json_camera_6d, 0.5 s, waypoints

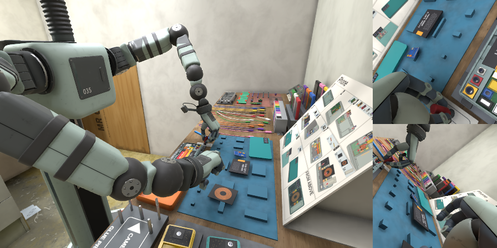R 73 138 505, 39 65 65, 55 -74 40, 28, tips 13 11 91, 13 68 92, 6 37 62, -8 34 55. L 85 66 771, -19 85 48, -80 -42 42, 5, tips 12 -27 105, 19 -45 105, 5 -45 105, -9 -36 47. Base. Camera 381, -6 -92 -38
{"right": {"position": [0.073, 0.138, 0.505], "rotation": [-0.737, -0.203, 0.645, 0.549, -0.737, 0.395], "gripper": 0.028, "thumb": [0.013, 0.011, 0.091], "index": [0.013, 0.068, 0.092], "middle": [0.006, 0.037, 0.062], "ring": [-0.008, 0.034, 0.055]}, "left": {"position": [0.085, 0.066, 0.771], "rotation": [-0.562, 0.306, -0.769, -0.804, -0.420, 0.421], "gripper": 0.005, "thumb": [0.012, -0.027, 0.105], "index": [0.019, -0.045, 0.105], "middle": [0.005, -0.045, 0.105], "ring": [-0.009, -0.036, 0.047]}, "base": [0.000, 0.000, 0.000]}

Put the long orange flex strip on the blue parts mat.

{"right": {"position": [0.074, 0.138, 0.505], "rotation": [-0.737, -0.204, 0.644, 0.549, -0.737, 0.395], "gripper": 0.029, "thumb": [0.013, 0.011, 0.091], "index": [0.013, 0.068, 0.092], "middle": [0.006, 0.037, 0.062], "ring": [-0.008, 0.034, 0.055]}, "left": {"position": [0.085, 0.063, 0.768], "rotation": [-0.559, 0.307, -0.770, -0.795, -0.462, 0.393], "gripper": 0.000, "thumb": [0.016, -0.041, 0.100], "index": [0.018, -0.037, 0.102], "middle": [0.005, -0.044, 0.104], "ring": [-0.009, -0.035, 0.048]}, "base": [0.000, 0.000, -0.001]}
